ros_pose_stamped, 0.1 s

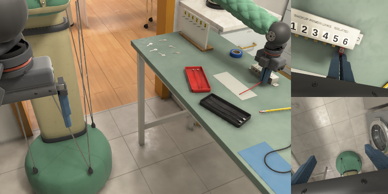R 840 1 332, 0 0 -100, 0 -100 0, 110. L 506 867 27, 0 2 -100, 99 14 0, 4. Camera 1226 72 660, -75 27 -61, 34 94 0
right_pose: {position: {x: 0.8397, y: 0.0015, z: 0.3322}, orientation: {x: 1.000, y: 0.000, z: -0.001, w: 0.001}}
right_gripper: {position: 0.1100}
left_pose: {position: {x: 0.5059, y: 0.8674, z: 0.0271}, orientation: {x: -0.655, y: -0.755, z: -0.006, w: 0.007}}
left_gripper: {position: 0.0041}

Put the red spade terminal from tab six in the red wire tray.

right_pose: {position: {x: 0.8398, y: 0.0018, z: 0.3322}, orientation: {x: 1.000, y: 0.001, z: -0.001, w: 0.001}}
left_pose: {position: {x: 0.5030, y: 0.8620, z: 0.0269}, orientation: {x: -0.703, y: -0.711, z: 0.001, w: 0.000}}
left_gripper: {position: 0.0002}
